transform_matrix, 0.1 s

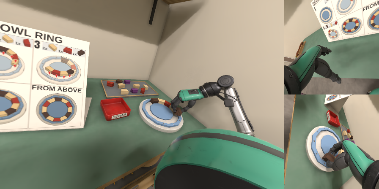R 244 -540 58, 10 -15 -98, 84 55 1, 22, tips 15 27 124, 24 64 126, 6 64 125, -10 42 58, -22 41 53. L 433 148 124, 0 0 -100, -100 0 0, 96, tips 15 12 123, 21 -106 124, 4 -106 125, -13 -107 122, -28 -104 102. Base. Head -52 18. Camera 200 -74 314, 45 -75 -48, -75 -61 25
right matrix: -0.539 0.836 0.104 0.244 0.823 0.549 -0.147 -0.540 -0.180 0.006 -0.984 0.058; gripper: 0.022; thumb: 0.015 0.027 0.124; index: 0.024 0.064 0.126; middle: 0.006 0.064 0.125; ring: -0.010 0.042 0.058; little: -0.022 0.041 0.053
left matrix: 0.002 -1.000 0.005 0.433 -1.000 -0.002 -0.001 0.148 0.001 -0.005 -1.000 0.124; gripper: 0.096; thumb: 0.015 0.012 0.123; index: 0.021 -0.106 0.124; middle: 0.004 -0.106 0.125; ring: -0.013 -0.107 0.122; little: -0.028 -0.104 0.102
base: 0.000 0.000 0.000
head: -0.913 0.316

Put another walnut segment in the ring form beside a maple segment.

right matrix: -0.539 0.836 0.105 0.247 0.823 0.549 -0.147 -0.540 -0.180 0.007 -0.984 0.047; gripper: 0.007; thumb: 0.016 0.036 0.122; index: 0.023 0.059 0.124; middle: 0.006 0.060 0.124; ring: -0.010 0.043 0.056; little: -0.022 0.042 0.051
left matrix: 0.001 -1.000 0.003 0.433 -1.000 -0.001 -0.002 0.148 0.002 -0.003 -1.000 0.124
